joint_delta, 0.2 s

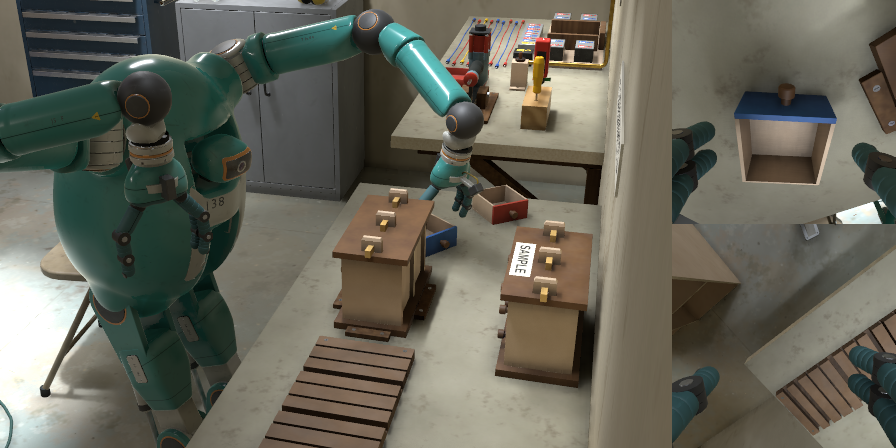R joints 103 108 -75 103 111 -103 -44, 351 -464 285, 1 0 -100, 42 91 1, 98, tips 0 -58 146, 12 56 147, -12 57 147. L joints 113 43 -122 67 130 -78 93, 522 220 80, -24 12 -96, -46 -89 0, 103, tips 0 61 145, 12 -59 147, -12 -60 147. Torso joints 479. Base. Camera 1092 -1368 885, -41 80 -44, 90 45 -2

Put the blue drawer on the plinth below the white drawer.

R500499500500500500500501t500500500i500500500m500500500 L492499500504495510502501t500500500i500500500m500500500 B500500500
